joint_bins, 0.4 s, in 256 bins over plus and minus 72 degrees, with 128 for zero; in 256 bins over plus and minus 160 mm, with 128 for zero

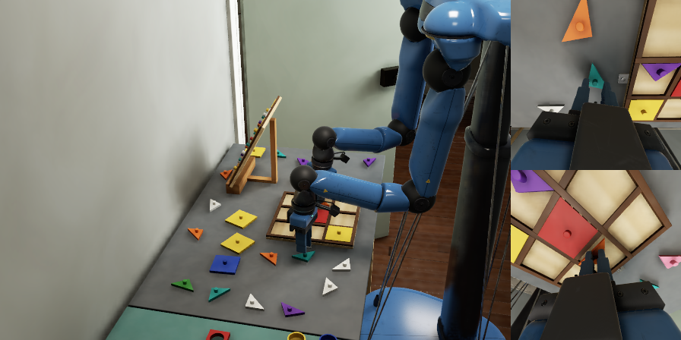R joints -33 -1 108 -3 -105 -10, 385 -27 845, 7 -1 -100, 68 -73 6, 10. L joints 3 0 108 0 -108 -25, 430 236 847, 0 0 -100, -36 -93 0, 25. Torso joints 706. Base. Camera 408 1610 1858, 10 -87 -48, -100 -9 -4

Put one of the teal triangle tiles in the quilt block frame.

128 128 126 128 131 127 0 128 127 122 128 135 128 69 128 128 128 128
